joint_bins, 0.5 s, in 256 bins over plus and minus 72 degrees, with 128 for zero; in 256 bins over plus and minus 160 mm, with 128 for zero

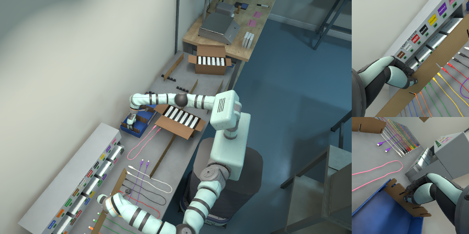R joints 81 20 -41 36 115 -86 -36, 646 -37 75, 2 3 -100, 15 99 4, 0, tips 12 34 105, 20 45 105, 6 45 106. L joints 63 102 -47 91 120 -69 23, 516 483 242, 0 0 -100, -99 10 0, 0, tips 13 -34 104, 20 -46 106, 6 -44 105. Torso joints 236. Base. Camera 156 661 1348, 15 -56 -81, -95 -31 3

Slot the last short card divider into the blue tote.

127 127 128 126 127 129 126 4 127 120 130 129 133 130 128 133 130 128 128 128 128 128 128 128 1 128 128 128 128 128 128 128 128 128 128 128 128 128
